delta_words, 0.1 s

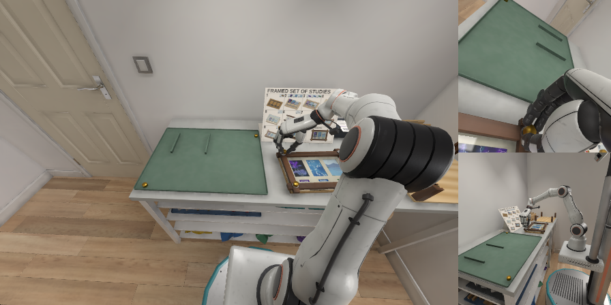R 280 530 546, 0 100 -1, -95 1 30, 11, tips 21 49 177, 34 80 178, 9 83 178, -15 61 80, -31 59 72. Base. Camera 609, 0 71 70, 100 0 0

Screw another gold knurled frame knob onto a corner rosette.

R down 3 close 11t500518494i498492497m500491496r500500500l501500500 B500500500
